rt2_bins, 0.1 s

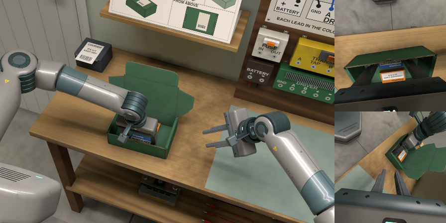R 595 -243 938, 21 58 -79, 66 51 55, 30. L 608 -5 780, 21 1 -98, -5 100 0, 92. Base. Camera -79 -297 1869, 61 18 -78, 34 -94 5

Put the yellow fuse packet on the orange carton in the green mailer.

0 128 128 128 128 128 128 195 128 128 140 128 128 128 72 128 128 128
